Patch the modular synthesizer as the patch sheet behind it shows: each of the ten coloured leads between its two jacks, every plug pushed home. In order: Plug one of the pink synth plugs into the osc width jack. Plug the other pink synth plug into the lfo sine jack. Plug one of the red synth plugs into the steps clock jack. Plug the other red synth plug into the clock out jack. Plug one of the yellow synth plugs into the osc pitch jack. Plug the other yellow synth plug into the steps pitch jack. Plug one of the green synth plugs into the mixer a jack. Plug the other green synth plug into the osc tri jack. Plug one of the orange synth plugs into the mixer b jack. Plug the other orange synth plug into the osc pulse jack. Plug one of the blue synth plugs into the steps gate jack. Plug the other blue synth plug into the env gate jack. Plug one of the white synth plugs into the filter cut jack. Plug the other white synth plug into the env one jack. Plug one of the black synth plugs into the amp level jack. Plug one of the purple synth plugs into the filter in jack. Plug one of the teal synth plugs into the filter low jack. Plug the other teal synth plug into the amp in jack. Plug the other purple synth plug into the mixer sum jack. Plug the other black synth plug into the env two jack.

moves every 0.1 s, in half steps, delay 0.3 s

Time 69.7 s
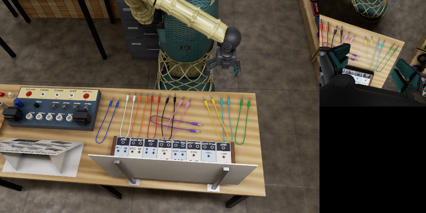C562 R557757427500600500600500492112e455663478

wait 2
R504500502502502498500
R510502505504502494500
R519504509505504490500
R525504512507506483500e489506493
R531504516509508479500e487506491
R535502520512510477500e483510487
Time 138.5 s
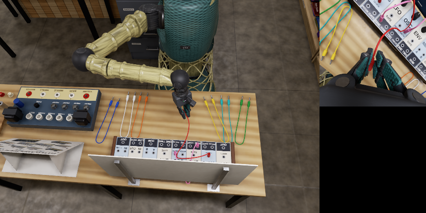C562 R515790389511596473408499460012e394740441

R620498441445518486500e611506448
R610498442445518486500
R584498446443518488500
R554500448443518490500
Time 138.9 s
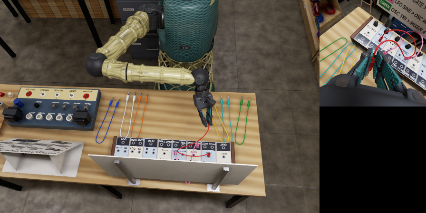C562 R541789376516577438403499474012e414739431

R527502452447518494500
R507510457452518495500
R500526468462512497500
R499542480472508498500
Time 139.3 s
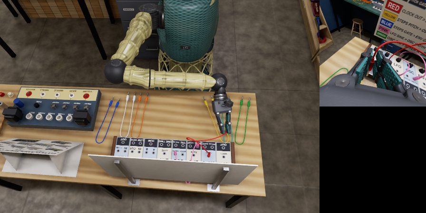C562 R560788364511545411401500488012e435741422

R497550488484506499500
R500548498
R500534500
R500516500
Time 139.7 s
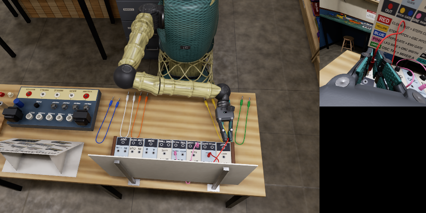C562 R561793356503518402400500497012e444747419

R500508500
hold
hold
hold
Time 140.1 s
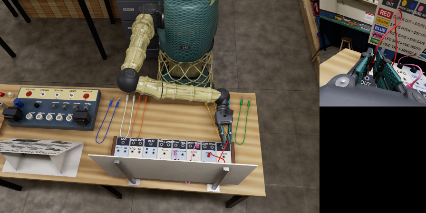C562 R561800356502515401400500498012e446752418

hold
hold
R498500500
R496502498
R494504498
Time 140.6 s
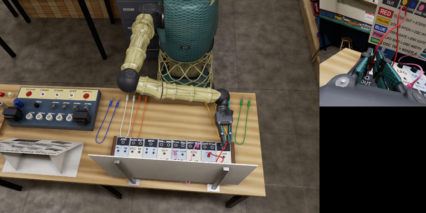C562 R561800356502516401400500498012e446752418

R496504498
R498504500
R500508500
R500510500
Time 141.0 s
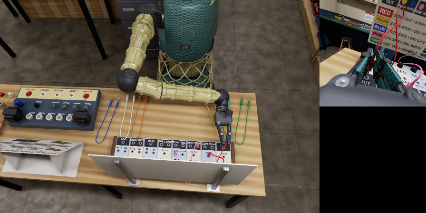C562 R560801355502516401400500498012e445753418

R500510500
R500508500
R502508500
R502512500
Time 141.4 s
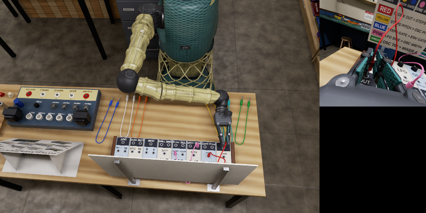C562 R560803355502516401400500499012e445754417

R500512500
R498510500
hold
R500504500
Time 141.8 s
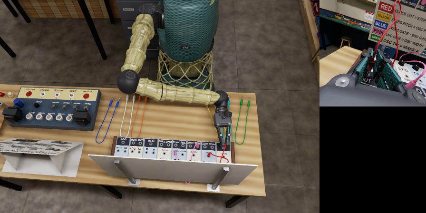C562 R560805355502516401400500498012e446755417

R500504500500500502500
hold
hold
hold
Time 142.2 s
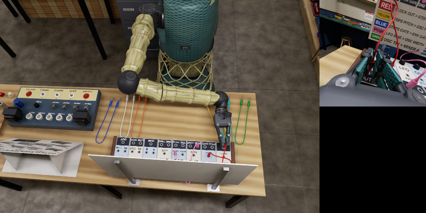C562 R560806355502515401400501498012e446756417

hold
R498506500
R498510500
R500514500
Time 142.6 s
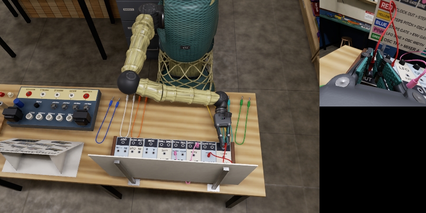C562 R560806355502515401400500498012e446756417

R500516500
R500514500
R498516500
R498520498
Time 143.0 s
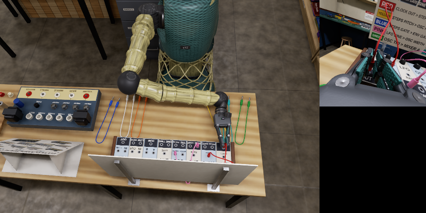C562 R560807355502515401400500498012e446757417

R500522498
R500524498
R500520498
R498520498
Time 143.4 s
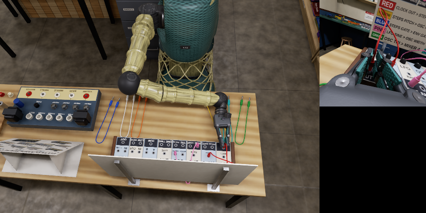C562 R560809356502514401400500498012e446758417

R498522498
hold
hold
R500522498
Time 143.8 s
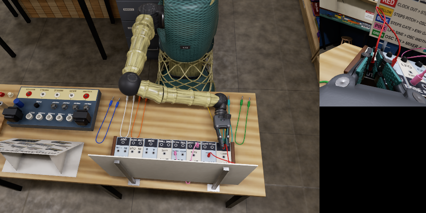C562 R560811356502514401400500498012e447759416

R500518498504500502510
R500508498504500502508
R500488500
R501482510
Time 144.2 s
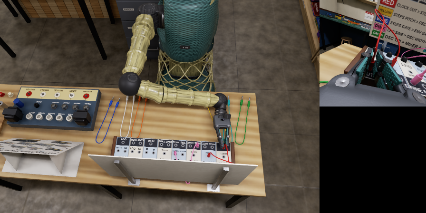C562 R560811356502514401400500498013e447759416

R500486524
R499490542
R498484562
R499476576
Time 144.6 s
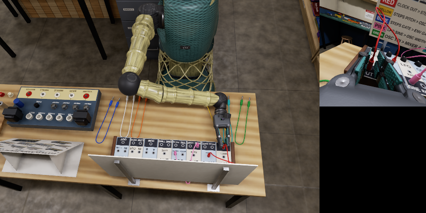C562 R560810357502516401400500498020e446758417

R499468572500500500508
R500460552
R500460530500502500535
R501474512
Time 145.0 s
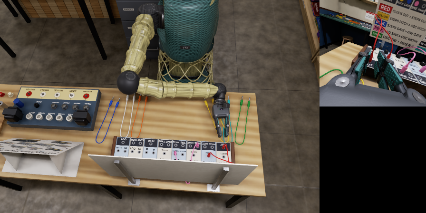C562 R560806371502516401400500498020e446756417

R502488504
R500496500
R500498500
hold
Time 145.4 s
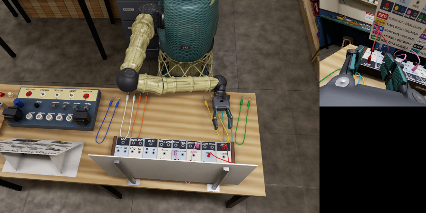C562 R559799376502516401400500498055e445752418

hold
R500494500
R500486502e498488502
R500474506e496478504
R501466516500498500500e496472506
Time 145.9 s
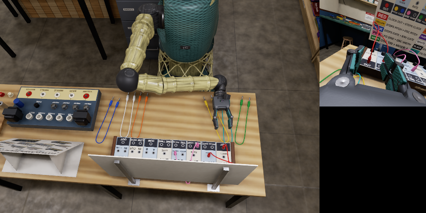C562 R560799376501516401400500498055e446752418

R503470540500494500500e490478505
R507480568502490500500e490486503
R507492594510486501500e494490504
R508500612520484503500e490494503
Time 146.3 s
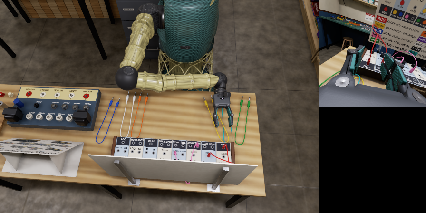C562 R560794378502516401400500498055e445748419

R505502622534482506500e482496503
R503504622549482509500e480500503
R500504610557484510500e478502504
R499506592559486514500
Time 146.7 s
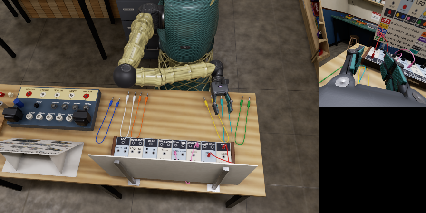C562 R561791397512523404401500488055e443745420

R496506562561490516500
R495504538561496516504
R491502519561498516500
R491504509561500516506e492528497
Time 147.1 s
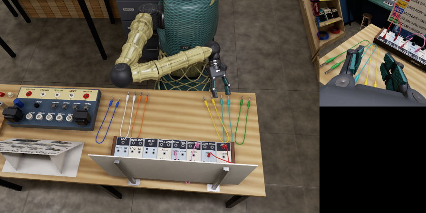C562 R561792421519559422403500476055e439745420

R490510505561500516500e497542492
R490520503561500516500
R492540503555500516500
R492560503547500513500
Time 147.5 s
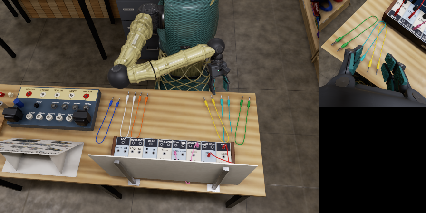C562 R559793426512589455404500473062e436749420

R496578502531500508500e505570492
R496584500516500505500
R498576500508500503500
R500560500
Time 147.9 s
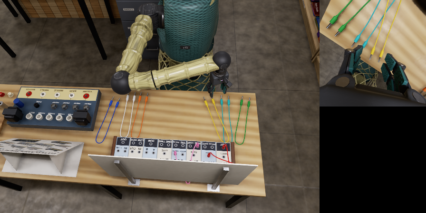C562 R557801427502600494404500473062e437760418

R500540500
R500518500
R500506500
hold
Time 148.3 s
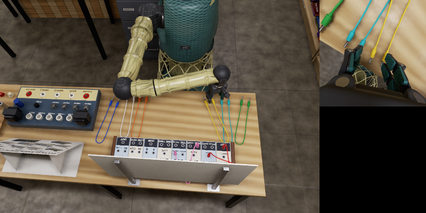C562 R556818427499600503404500473062e438770417

hold
hold
R502500498500502500466
R502502494e500512498
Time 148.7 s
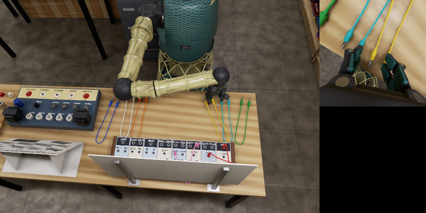C562 R556820427499600502404500473062e437771417

R501506492500502500500e500510500
R501508492500504500500e500502500
R501506490e500504498
R501504490500504500500
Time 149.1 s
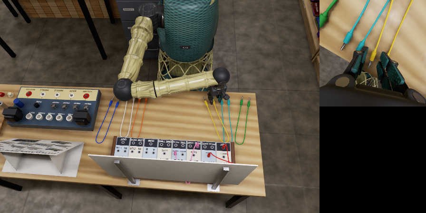C562 R557821426499600502403500474027e437772417

R501508492
R500508494500502500500
R500508494500502500500
R502508494
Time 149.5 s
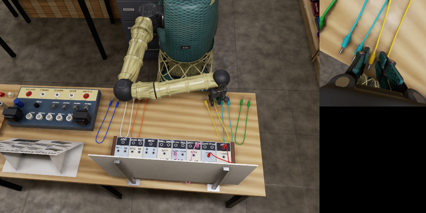C562 R557822424499600503403500477028e437773417

R502510494498502500500
R502510496
R500510500
R500510500
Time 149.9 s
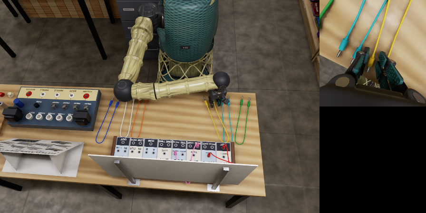C562 R557824423499600503402500478028e437774417

R500510500
R500510500
R500510500
R500510500
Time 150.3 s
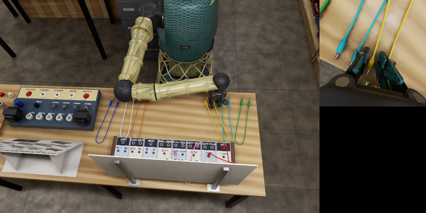C562 R557827422499600502402500479028e437775417

R500500500
hold
hold
hold
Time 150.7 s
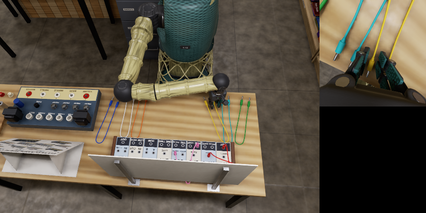C562 R557827423499600501402500479028e437776417

hold
hold
R500500500500500500472
hold
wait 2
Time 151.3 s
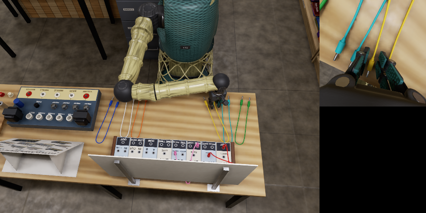C562 R557827422499600502402500479027e437775417

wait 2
R500492502
R500480502502500498500
R500452500
R500424498498500500500e502460500
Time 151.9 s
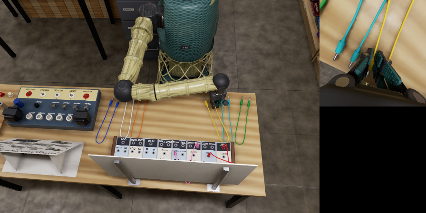C562 R557827422499600502402500479012e437775417

R502394496492502499500e504438502
R501378492486502497500e502418506
R499368482474502496500e495408510
R498366476463504493500e493402517
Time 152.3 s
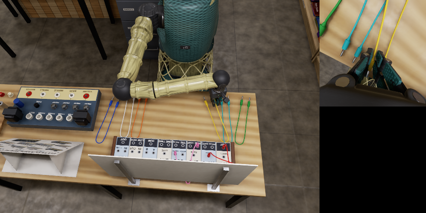C562 R557817422500600502402501479012e437770418

R498366474457506491500e489402521
R498368472453506491500e490404525
R498366470451506493500e492404529
R498364470451506493500e492406533
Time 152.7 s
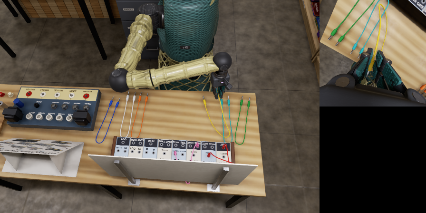C562 R556789418504598483402501481012e436751420

R498364470451506493500e492412535
R498366472453504493500e493418537
R498366474458504495500e495424536
R499366480466504496500e499428536
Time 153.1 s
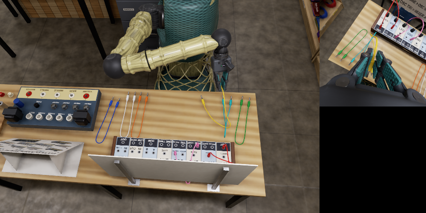C562 R556760412508586450401500485012e434730426

R499374488478502498500e502438532
R499386492488502499500e504444532
R500402496e499430544
R500418500496500500500e497432546
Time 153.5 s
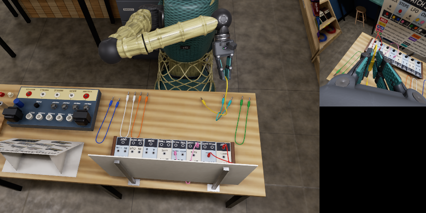C562 R555731406509567426401500488012e433713434

R500424502
R500432500
R500442498
R496452504
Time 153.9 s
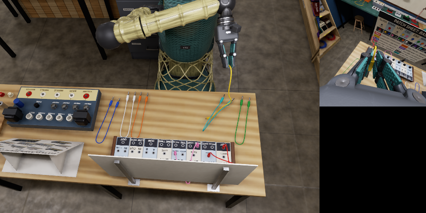C562 R555709405508563423401500489012e433699442

R489468509
R479484510500502498500
R467496514e468486524
R457500519500504500500e455474539
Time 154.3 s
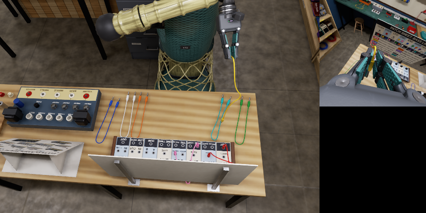C562 R555696406509563422401500489012e435694446

R446498528e449482538
R442498530500504500500
R442502524502506500500
R444500526502506502500
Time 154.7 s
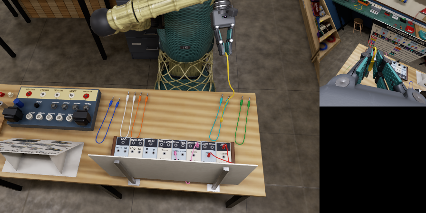C562 R548694408508562422400501491012e428690452

R448498528500504502500e449484546
R448500526500504500500e450480554
R450498526502504500500
R453502521502504500500
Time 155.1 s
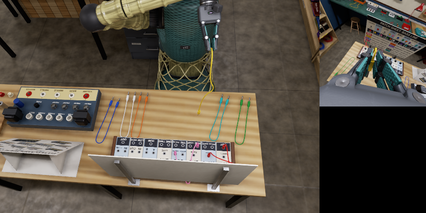C562 R535694414505562422400501494012e417690458

R457514517
R461530519500504502500
R469562516
R477586512e469532490
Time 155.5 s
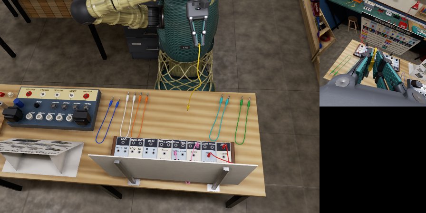C562 R524694420503562422400501497012e406688466

R484574507502502500500e477530488
R490546505
R498520504
R502504502500500500500
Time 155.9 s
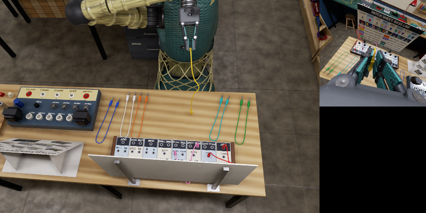C562 R517706423501562421400500498012e398693467

R502500500
hold
hold
hold
